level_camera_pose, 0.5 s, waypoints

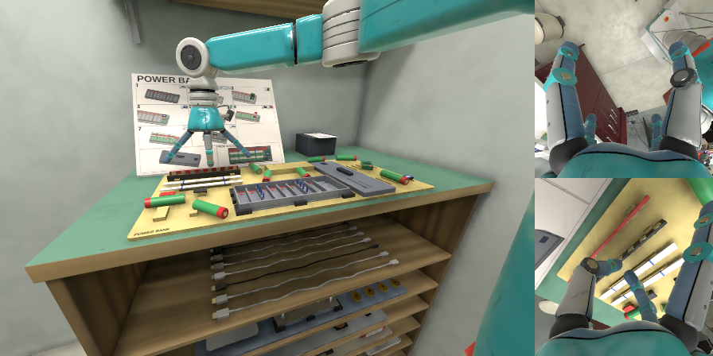R -141 124 443, 0 100 0, 30 0 -95, 8, tips 0 -12 122, 95 0 109, 0 9 121, -95 0 109. L -421 -258 -53, 0 100 0, 75 0 66, 126, tips 0 73 123, 73 0 123, 0 -73 123, -73 0 123. Base. Head -41 21. Camera 172, 0 35 94, 100 0 0
R465531361500600500530500405008t500500500i500500500m500500500r500500500 L395435237500600500575500566126t500500500i500500500m500500500r500500500 B500500500 E500500

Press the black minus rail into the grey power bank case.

R464535362500600500530500405015t500498501i501500499m500506502r499500499
